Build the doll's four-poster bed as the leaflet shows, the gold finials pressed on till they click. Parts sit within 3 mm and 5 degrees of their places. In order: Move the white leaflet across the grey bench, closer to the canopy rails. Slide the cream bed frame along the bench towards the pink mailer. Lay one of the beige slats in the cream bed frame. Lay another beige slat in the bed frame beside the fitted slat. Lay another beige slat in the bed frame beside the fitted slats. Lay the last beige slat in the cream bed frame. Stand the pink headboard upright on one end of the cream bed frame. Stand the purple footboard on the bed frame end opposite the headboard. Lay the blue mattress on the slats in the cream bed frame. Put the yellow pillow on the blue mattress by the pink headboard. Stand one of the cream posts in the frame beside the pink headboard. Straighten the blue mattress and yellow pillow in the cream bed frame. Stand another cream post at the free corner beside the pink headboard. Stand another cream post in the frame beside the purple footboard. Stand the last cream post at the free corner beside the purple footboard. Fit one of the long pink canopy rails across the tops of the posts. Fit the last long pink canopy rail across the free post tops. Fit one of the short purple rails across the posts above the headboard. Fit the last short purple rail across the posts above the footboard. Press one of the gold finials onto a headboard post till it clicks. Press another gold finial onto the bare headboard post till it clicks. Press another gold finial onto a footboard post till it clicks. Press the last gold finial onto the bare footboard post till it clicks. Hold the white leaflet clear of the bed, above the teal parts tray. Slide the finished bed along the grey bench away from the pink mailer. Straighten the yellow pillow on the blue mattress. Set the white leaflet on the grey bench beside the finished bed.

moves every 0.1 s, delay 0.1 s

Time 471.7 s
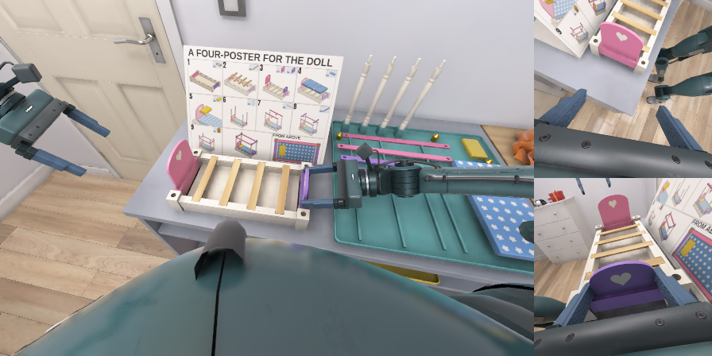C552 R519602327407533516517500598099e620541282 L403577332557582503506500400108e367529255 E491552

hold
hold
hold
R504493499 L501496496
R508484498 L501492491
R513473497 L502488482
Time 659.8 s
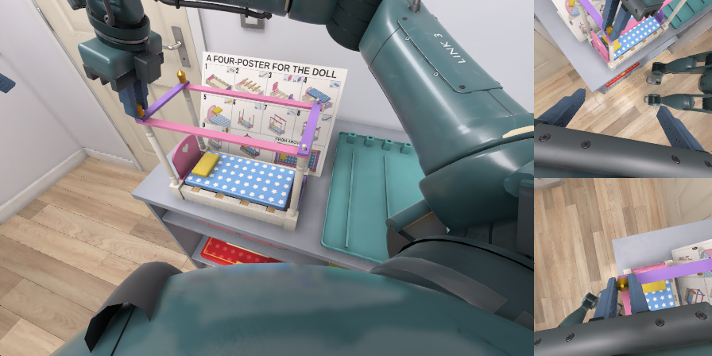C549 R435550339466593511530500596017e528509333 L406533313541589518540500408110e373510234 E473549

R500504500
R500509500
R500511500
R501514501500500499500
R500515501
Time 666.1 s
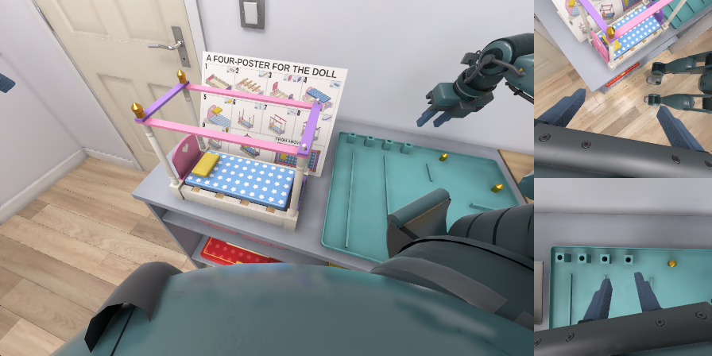C549 R615586376504594535599500490035e620539282 L406532313541589518540500408110e373510234 E473549

R550525501501512499500
R548524501500511499500e498502505
R545525502500510500500
R538525502501509500500
R524523501500506499500
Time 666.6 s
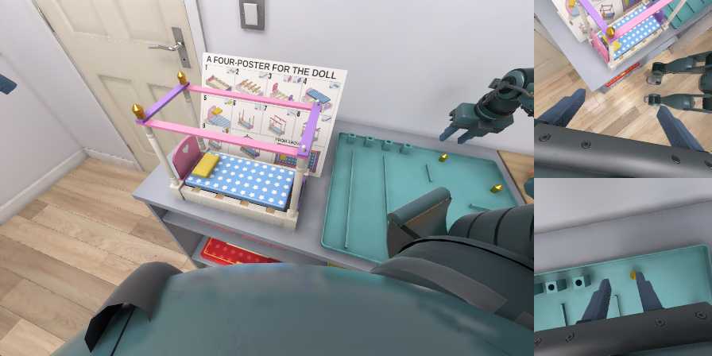C549 R638599377510594534596500472038e619540284 L406533313541589518540500408110e373510234 E473549

R510518501
R502510501
hold
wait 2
R500500500
hold
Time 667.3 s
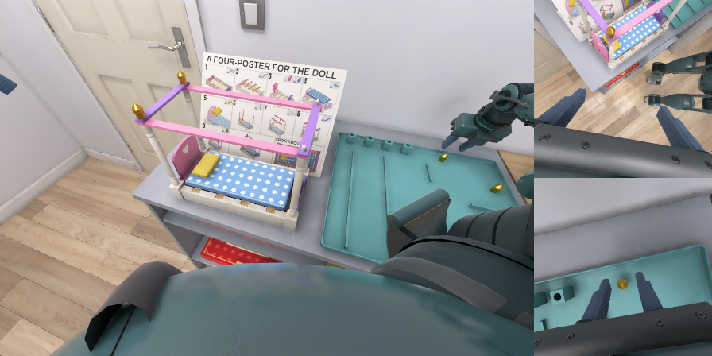C549 R643606377512594533595499468038e618538288 L406533313541589518540500408110e373510234 E473549

R500500501
hold
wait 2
R497506498
R496512497
R496514497
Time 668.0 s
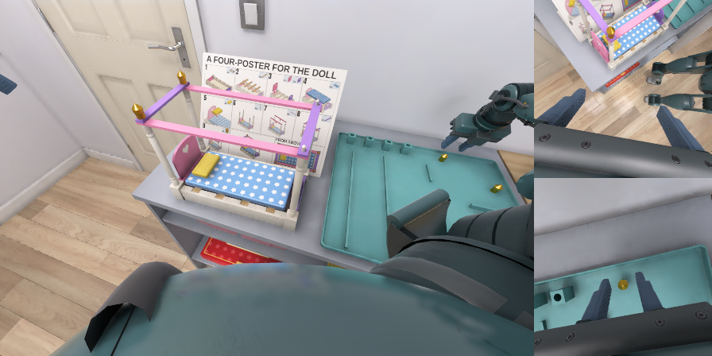C549 R642607377512594533595499468038e618538288 L406533313541589518540500408110e373510234 E473549

R497512499
R499512499
R500511500
R500510500
R500508500
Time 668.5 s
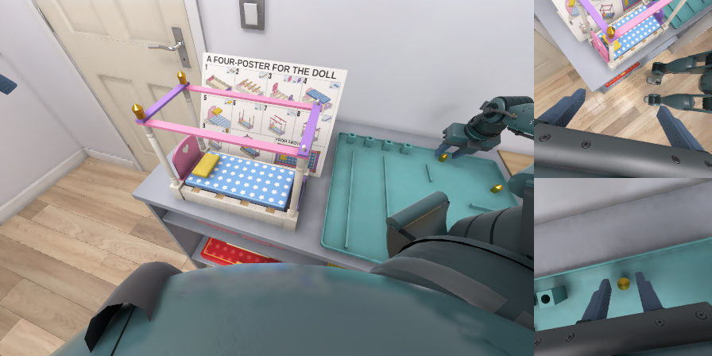C549 R641614376512594533595499468038e618538289 L406533313541589518540500408110e373510234 E473549

R500505500
hold
hold
R500500500501500500462
hold
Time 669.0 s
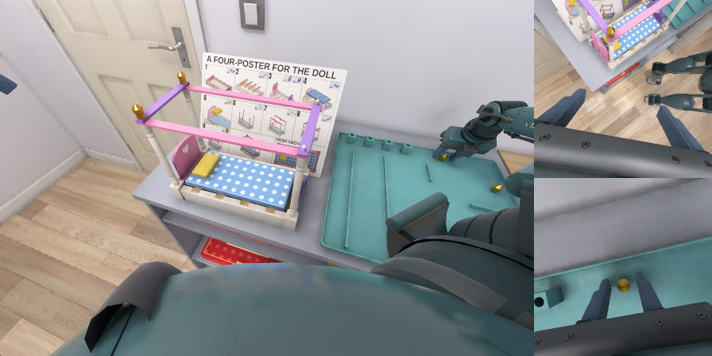C549 R641616376512594533595499468038e618538290 L406533313541589518540500408110e373510234 E473549

hold
hold
hold
hold
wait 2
R499492500
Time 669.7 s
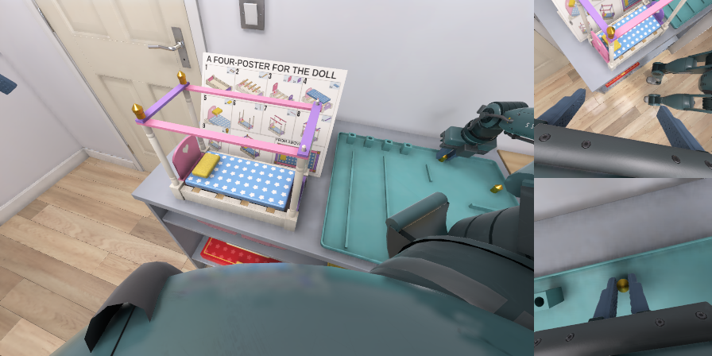C549 R641616376512593534595500468018e618538289 L406533313541589518540500408110e373510234 E473549

R497483499499499500500
R489478497499496501500
R479477496500492501500
R466475495500487500500
R457474493500483500500
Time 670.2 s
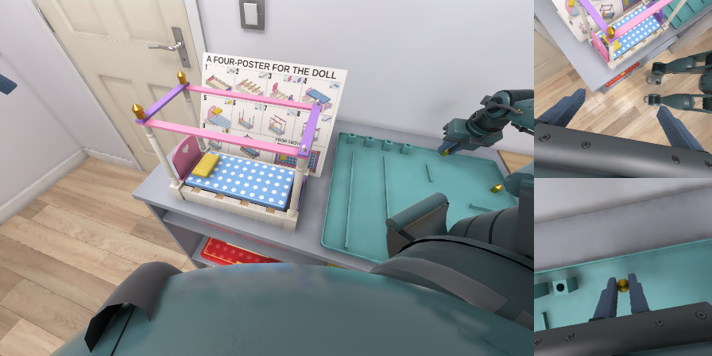C549 R634606375508593535597500476018e620539282 L406533313541589518540500408110e373510234 E473549

R452473492500482500500
R452473491499482501500
R451473491499481501500e502502492
R451474492500481501500e501503495
R452474491499481501500e500502500
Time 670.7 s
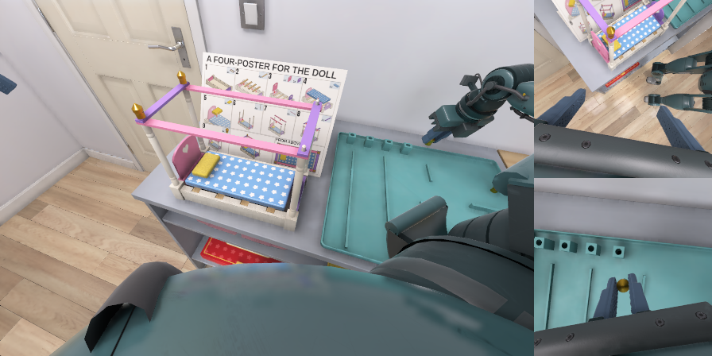C549 R612592371498593536600500506018e621539277 L406533313541589518540500408110e373510234 E473549

R451472492499481501500e499499505
R450473492499481501500e498500509
R450473492500481500500
R452474491500482500500
R452474490499482501500
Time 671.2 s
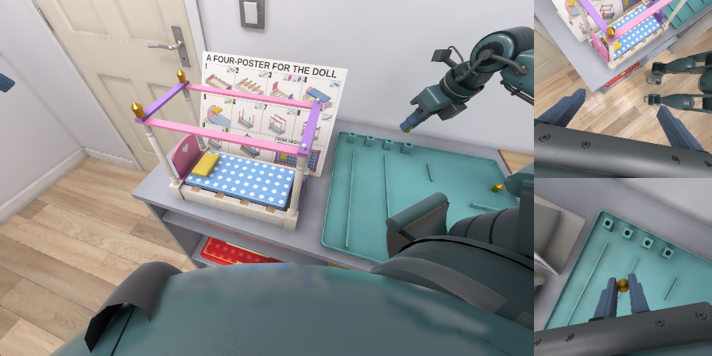C549 R586577366486593533592499540018e621539279 L406532313541589518540500408110e373510234 E473549

R452473490499482501500
R452473491500481501500
R452473491500481500500
R452472490499481500500
R452472490499482501500
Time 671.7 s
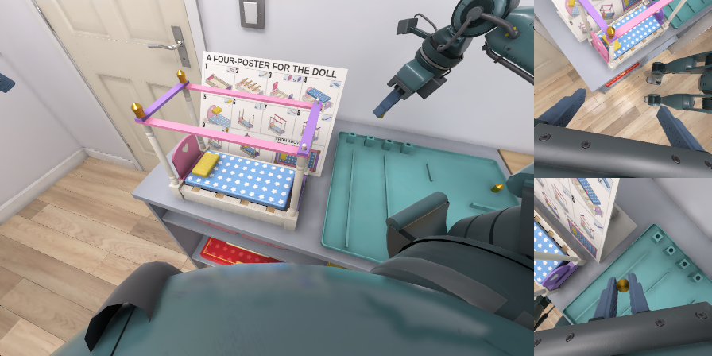C549 R558561360475594525570499571018e616533293 L406532313541589518540500408110e373510234 E473549

R452473490500482501500
R452473490500481501500
R453473490500481500500
R455476491500483500500e478482528
R460481492500485501500e479481523
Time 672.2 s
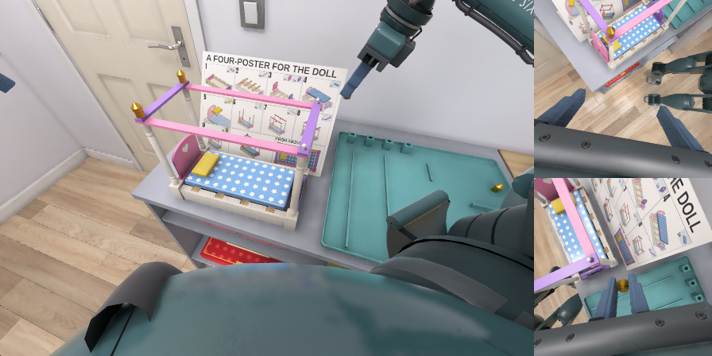C549 R536548355469594516545500589018e608527306 L406532313541589518540500408110e373510234 E473549

R473494494500489501500
R487508497
R496510499500498500500
R500504500
R500500500500500500500
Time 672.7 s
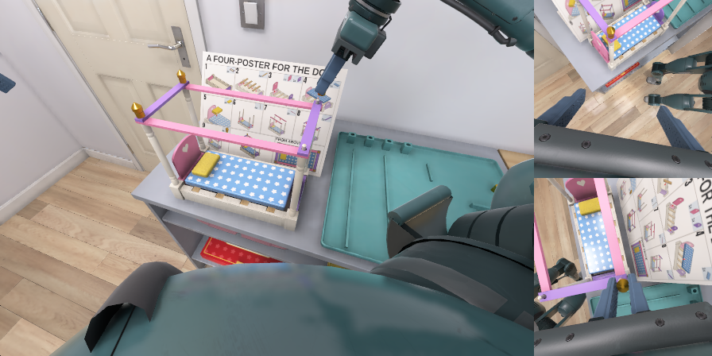C549 R523546352466594511530500595018e603523313 L406533313541589518540500408110e373510234 E473549

hold
hold
R498502498501500501500
R496504497
R497503497501500501500
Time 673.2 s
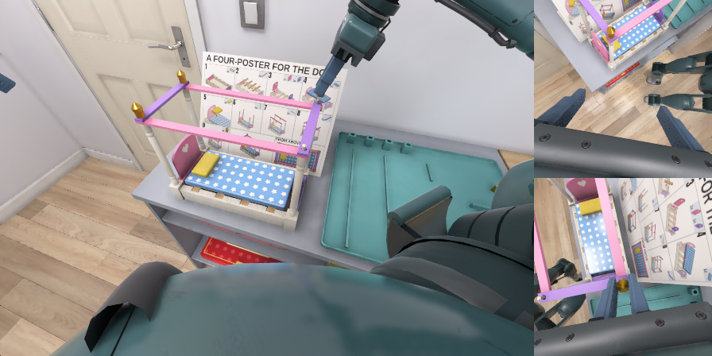C549 R522547351465593511530499595018e603523313 L406533313541589518540500408110e373510234 E473549

hold
hold
hold
R499502500
R499504500
R499506500
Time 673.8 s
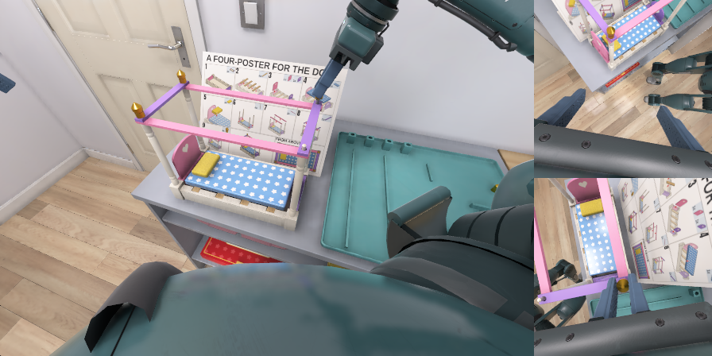C549 R522548351465593512530499595018e603523312 L406533313541589518540500408110e373510234 E473549

R500506500
hold
hold
hold
hold
R500505500
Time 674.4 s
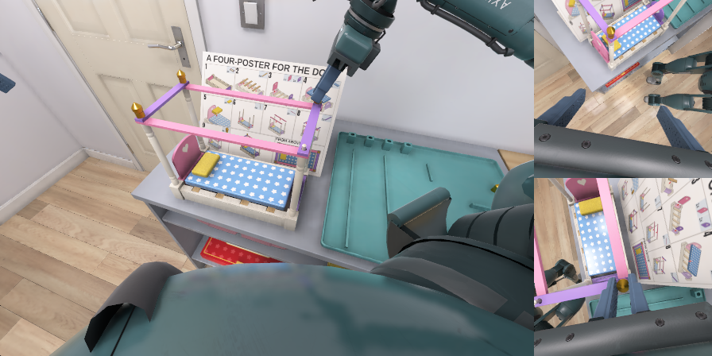C549 R522550351465593512530499595018e604524312 L406533313541589518540500408110e373510234 E473549

R500509500
R500511499
R501515500
R501515501
hold
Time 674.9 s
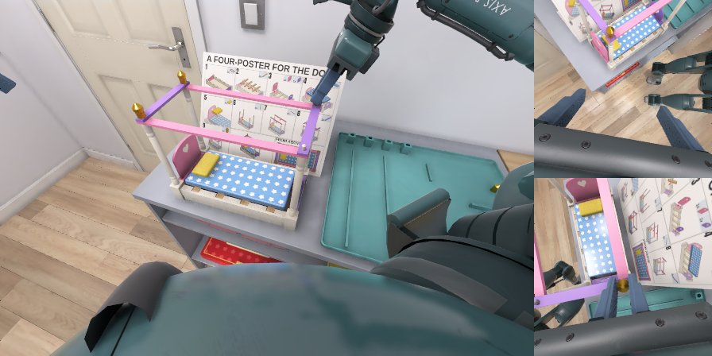C549 R522551351463592513530498595018e605525312 L406533313541589518540500408110e373510234 E473549

hold
R500510500
R500506500
R500501501
R500498500
R500497500
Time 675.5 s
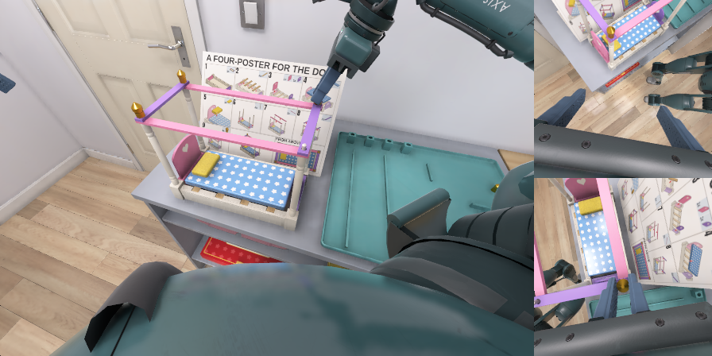C549 R522550351465593512530499595018e604524312 L406533313541589518540500408110e373510234 E473549

hold
R500499500
hold
hold
R500503501
R501506501
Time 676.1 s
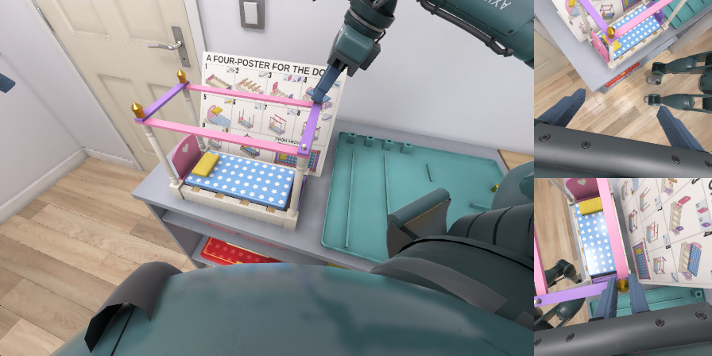C549 R522550351465593512530499595018e604524312 L406532313541589518540500408110e373510234 E473549

hold
hold
R500503501
hold
R500503501500500500515
hold
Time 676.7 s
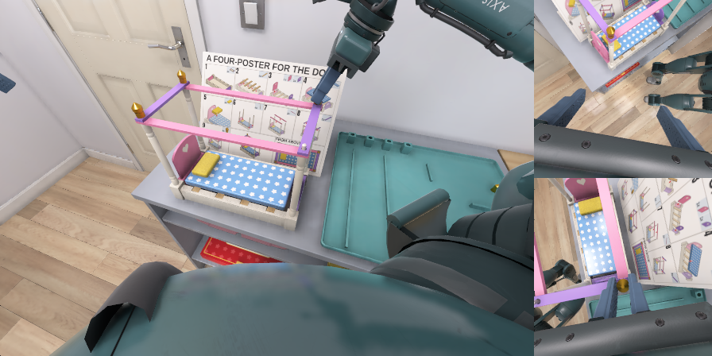C549 R522551351465593512530499595023e604524312 L406533313541589518540500408110e373510234 E473549

R500502500500500500500
hold
hold
hold
R501490500
R504482500
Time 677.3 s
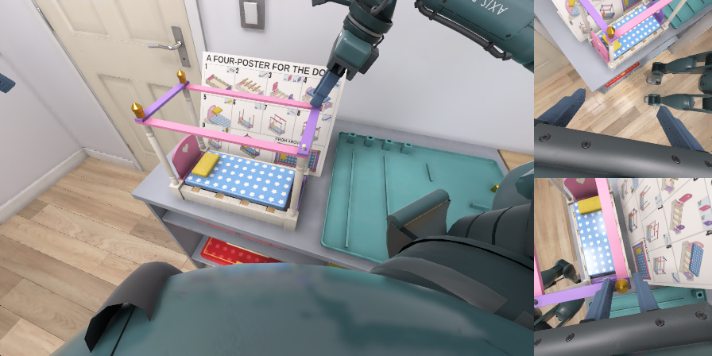C549 R522551351465593511530500595033e604524312 L406533313541589518540500408110e373510234 E473549

R518487499499500499500
R534500498499500497500
R546512498499501496500
R551519497499501496500
R552521497498500496500
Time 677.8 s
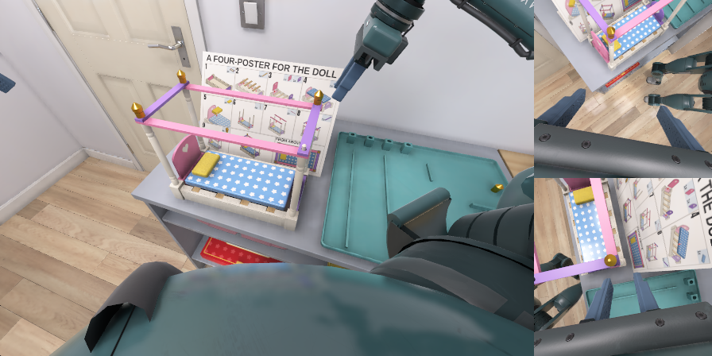C549 R535549351468594511531499595033e609527306 L406533313541589518540500408110e373510234 E473549

R552521497498500496500
R552521497499500496500e515515469
R551520497499500496503e512515470
R552520497498500496500e509514474
R552521498498500496500
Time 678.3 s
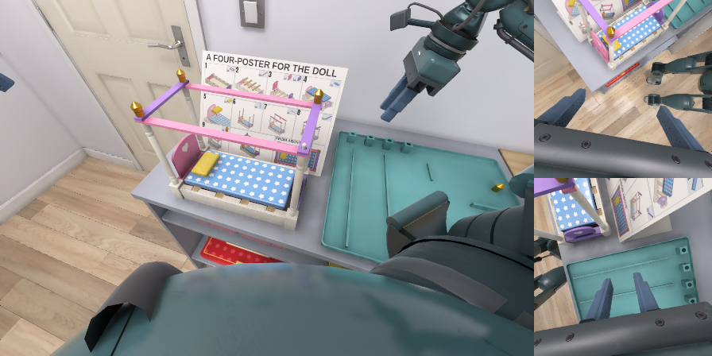C549 R562559349474596509531500595034e618535289 L406532313541589518540500408110e373510234 E473549

R551522497499501496500
R551520497499501496500
R552520497499500496500
R552520497499500495500e503505483
R551521497498500495500e502505486
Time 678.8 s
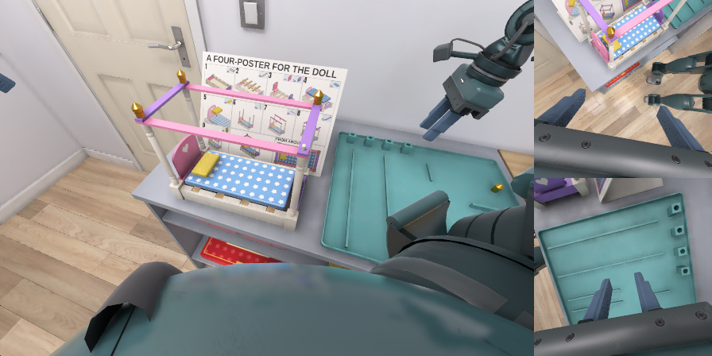C549 R593572348481598506531500595036e622540274 L406533313541589518540500408110e373510234 E473549

R551520497498500496500e501504490
R551520497499501496500e501502491
R551521497499501496500e501500494
R552520497499500496500e500500496
R552520497499500496500e500499501
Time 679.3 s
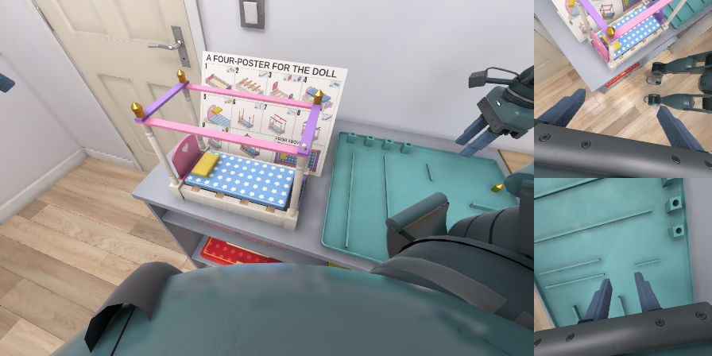C549 R620583346488599504532500595036e622541271 L406532313541589518540500408110e373509234 E473549

R551520497499500496500e500497504
R551521497498500495503e499497508
R551520498499500495500e498498512
R550520498499500496500
R547521498499500496500
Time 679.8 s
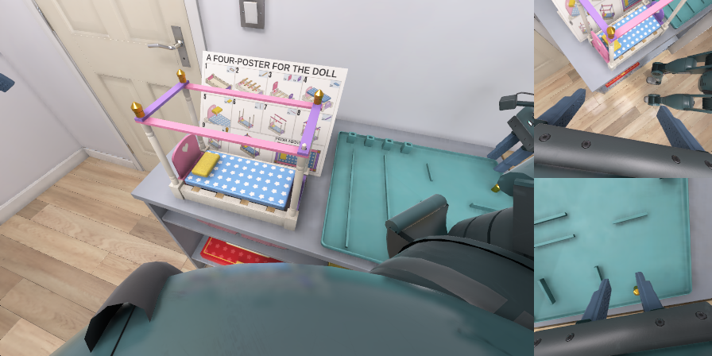C549 R645593345494600502532500595039e622540274 L406532313541589518540500408110e373510234 E473549

R541522499499501496500
R526520500
R511516501
R503510501501500499500
hold
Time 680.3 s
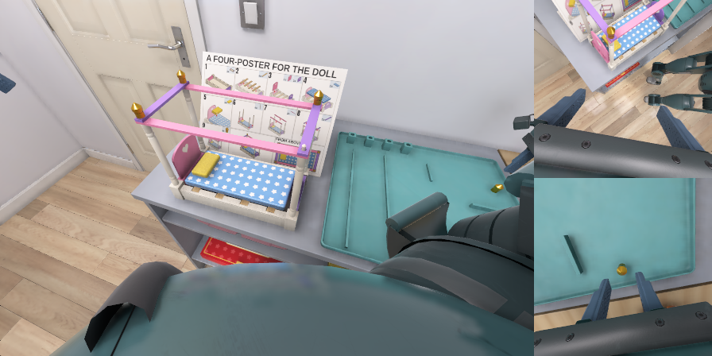C549 R663604344498600500532501595039e620539284 L406533313541589518540500408110e373510234 E473549

hold
hold
hold
R499507500
R498514499
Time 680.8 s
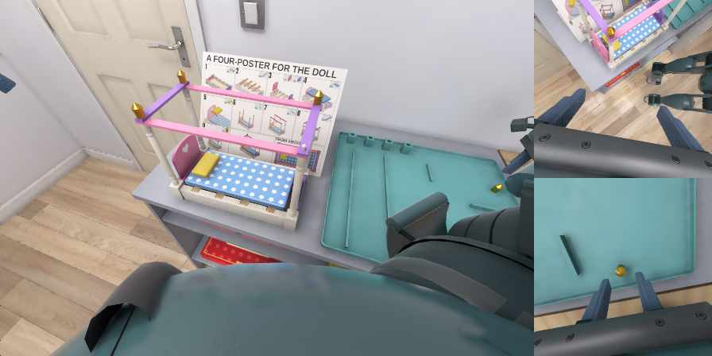C549 R663605344499600501532500595039e620539284 L406533313541589518540500408110e373510234 E473549

R498515500
R499513500
R500511500e499507502
R500511500e498505501
R500511500
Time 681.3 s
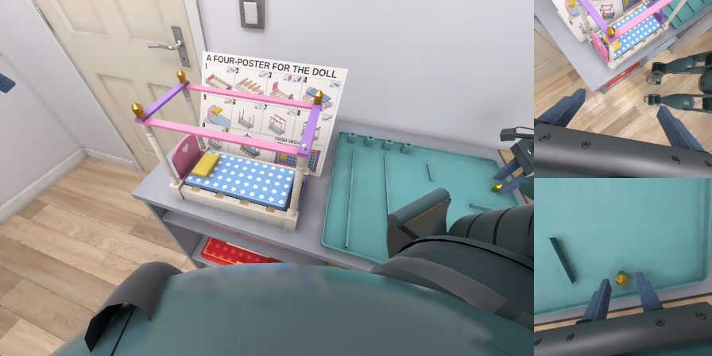C549 R662613344499600501533500595039e619540285 L406532313541589518540500408110e373510234 E473549

R500509500
R500505500
R500501500501499500500
hold
R500500500500500500462
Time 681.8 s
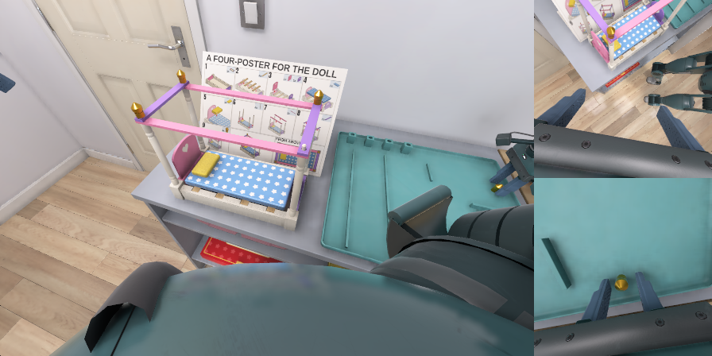C549 R662616344499600501532499595039e619541285 L406532313541589518540500408110e373510234 E473549

hold
R500500500
hold
hold
hold
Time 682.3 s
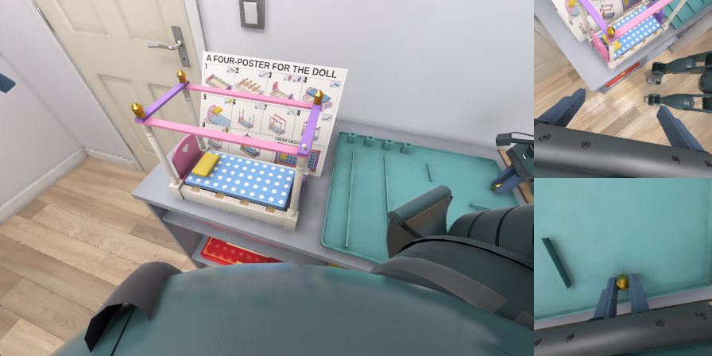C549 R662616344499600501532499595017e619541285 L406532313541589518540500408110e373510234 E473549

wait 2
R499491500
R496483499
R486479497
R474479495
R462478494e507502468
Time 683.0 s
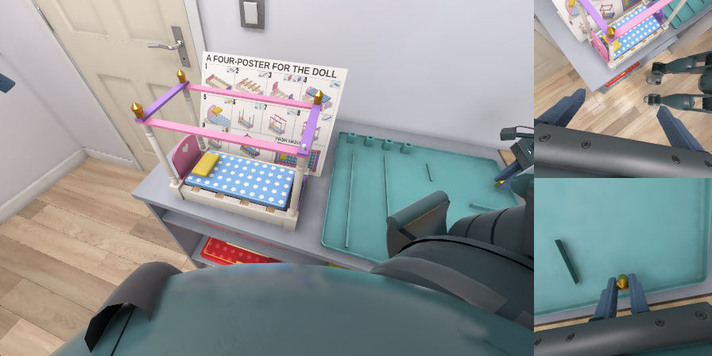C549 R659610343499600501532499595017e620540280 L406532313541589518540500408110e373510234 E473549

R454477492e505503468
R449476491e503501470
R448477490e502499478
R448478491e501499484
R448478491e500502488
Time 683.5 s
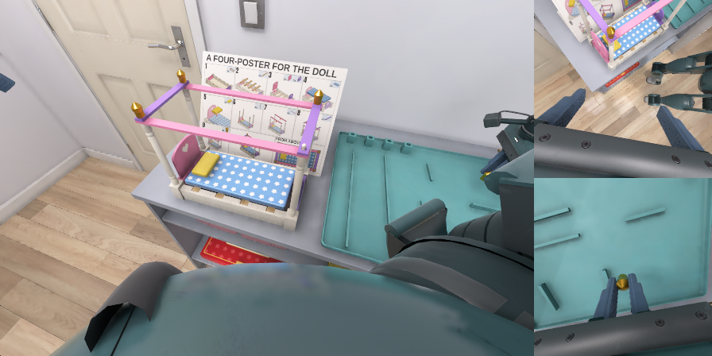C549 R636597339500600502532499595017e623540264 L406532313541589518540500408110e373510234 E473549

R449478491
R448478491
R447478491e500501501
R447478491e501495504
R448477492e501489510
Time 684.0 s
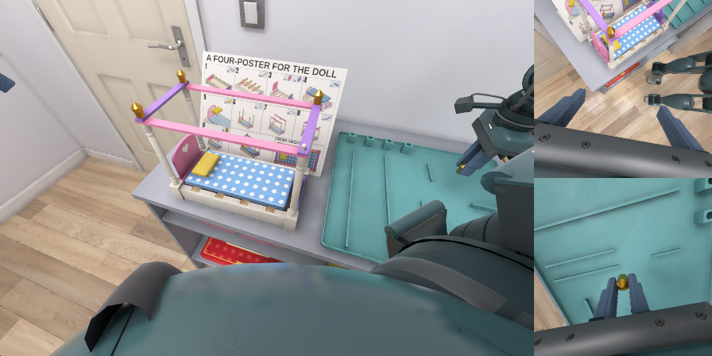C549 R605583333500600502532499595017e623539261 L406532313541589518540500408110e373510234 E473549

R448478491499499502500e501486512
R446477492e500486519
R447478491
R447478491
R447477491
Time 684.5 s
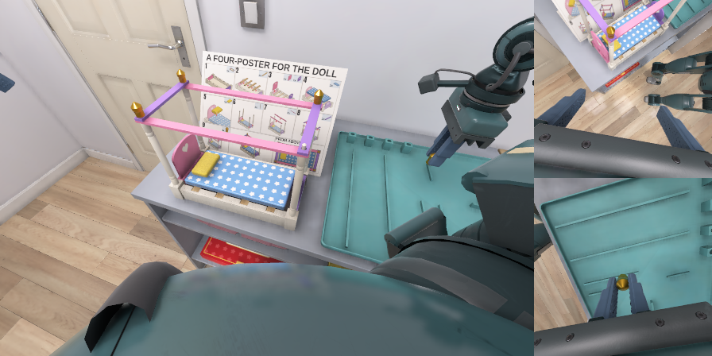C549 R578571328499600501531499595017e623533271 L406532313541589518540500408110e373510234 E473549

R447477491
R446477491
R447477491499499501500
R447477491
R447477491e468489556
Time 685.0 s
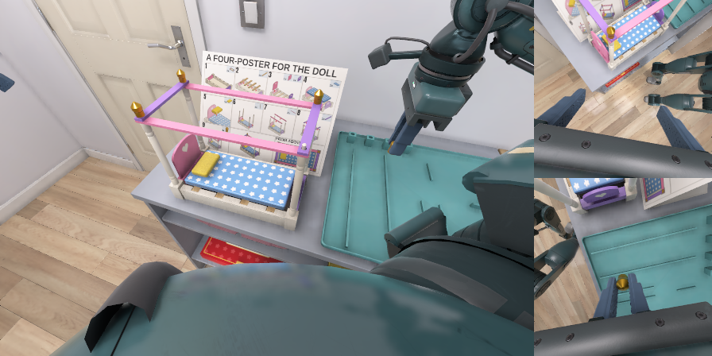C549 R551558323499600501531499595017e614530298 L406532313541589518540500408110e373510234 E473549

R448477491e462483553
R448477491
R448477490500500501500
R450479491
R455483492e457476526
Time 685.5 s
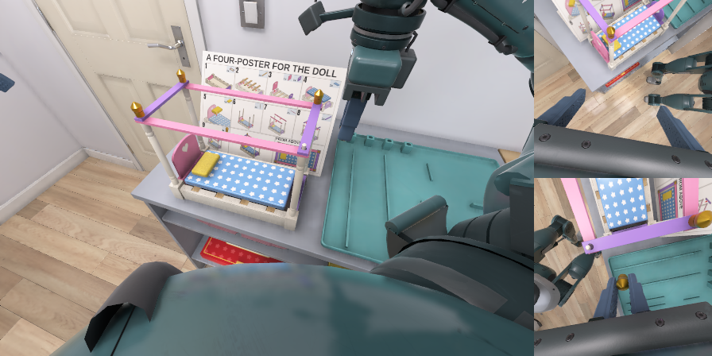C549 R526547318499600501530500595017e595522320 L406532313541589518540500408110e373510234 E473549

R469497494e475481512
R485509497
R496510499
hold
hold
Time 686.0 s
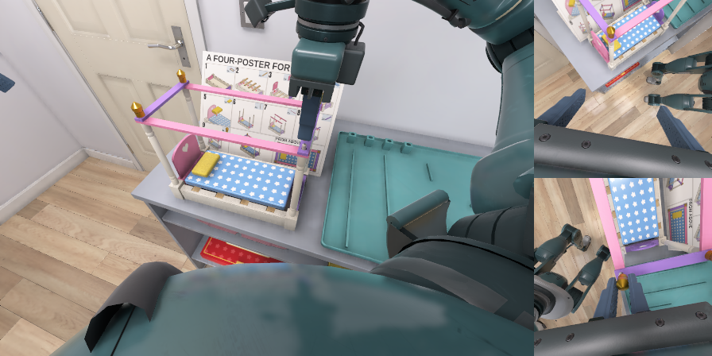C549 R512546316498600501531500595017e583515327 L406532313541589518540500408110e373510234 E473549

hold
R501503499500499500500
R501505498
R500504498
hold
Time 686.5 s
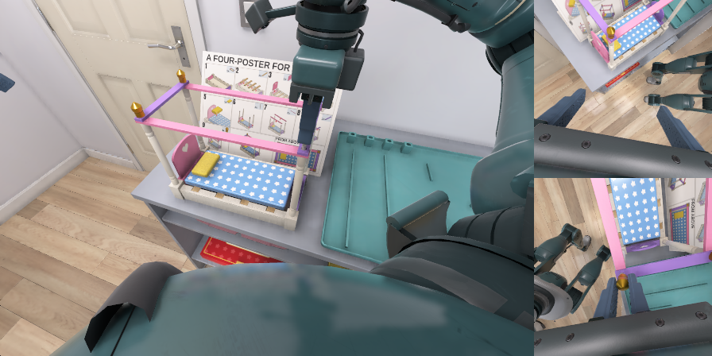C549 R512547315498600501530500596017e584516327 L406532313541589518540500408110e373510234 E473549

R500500500
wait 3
R500502499
R500504499
R500506499
R500505500
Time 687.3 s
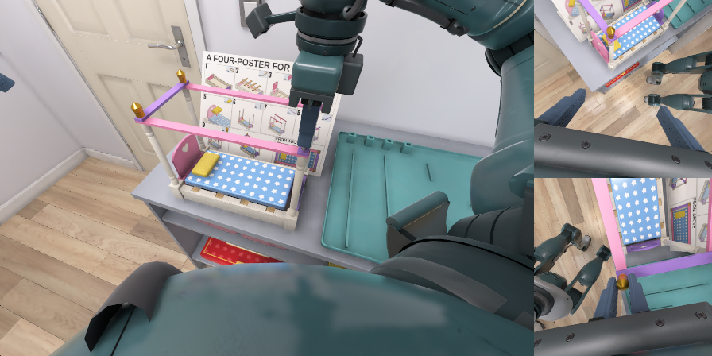C549 R512549315498600501530500595017e584517327 L406532313541589518540500408110e373510234 E473549

R500503500
hold
hold
hold
R500505500
R500510500
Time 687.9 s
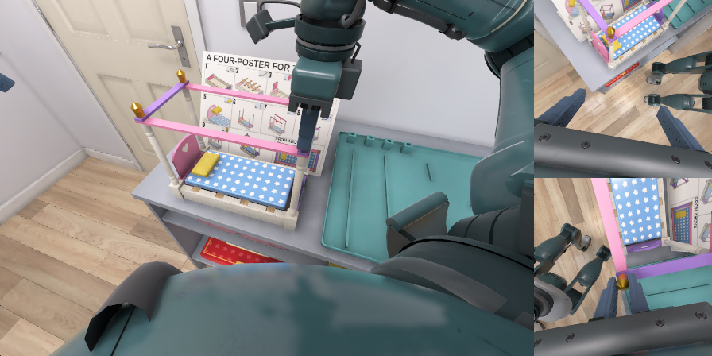C549 R512550315498600501530500595017e584517327 L406532313541589518540500408110e373510234 E473549

R500511500
R500514500
hold
R501515500
hold
hold
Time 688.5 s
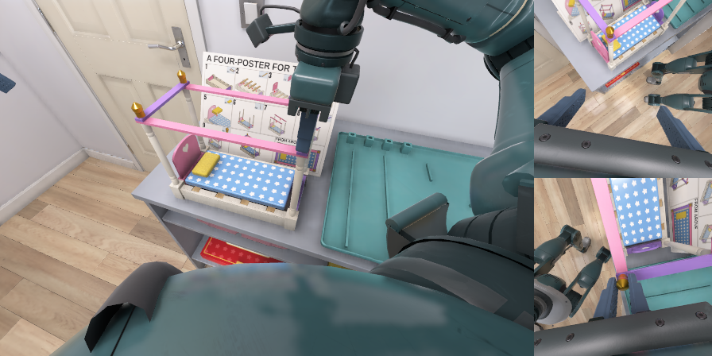C549 R512551315497600502530499595017e584518327 L406532313541589518540500408110e373510234 E473549

R501510501
R501506501
R501501500
R501498500
R500497500
hold
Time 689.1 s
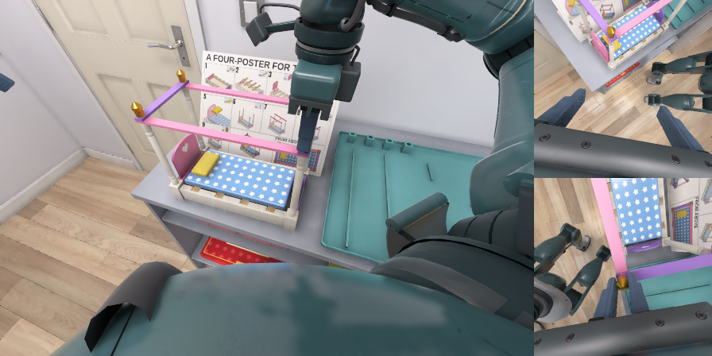C549 R513550315498600501530500595017e584517327 L406532313541589518540500408110e373510234 E473549

hold
hold
R500503501
R501505501
R501504501
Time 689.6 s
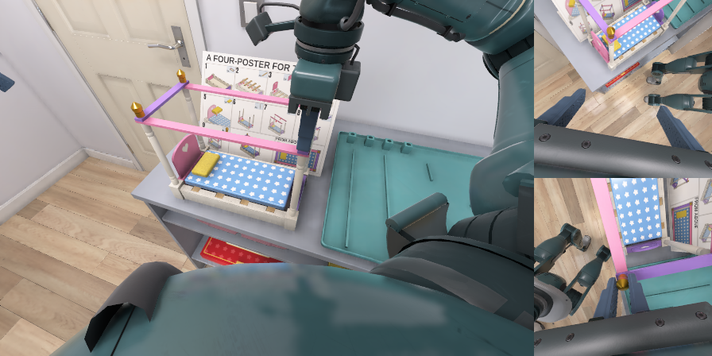C549 R513551315498600501530500595017e584518327 L406532313541589518540500408110e373510234 E473549

hold
hold
R500503500500500499515
hold
hold
hold
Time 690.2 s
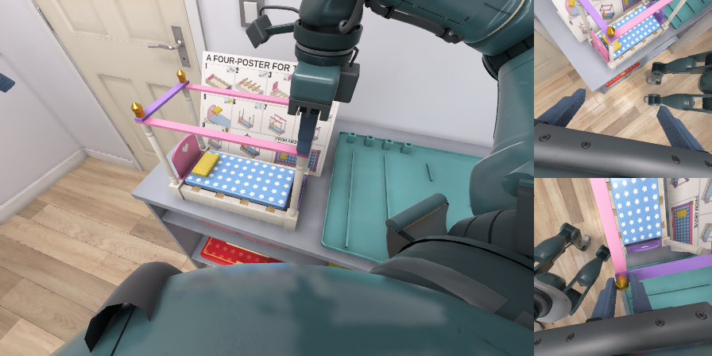C549 R513551315499600500530500595031e584518327 L406532313541589518540500408110e373510234 E473549

hold
hold
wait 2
R500491500
R500482500
R500474500
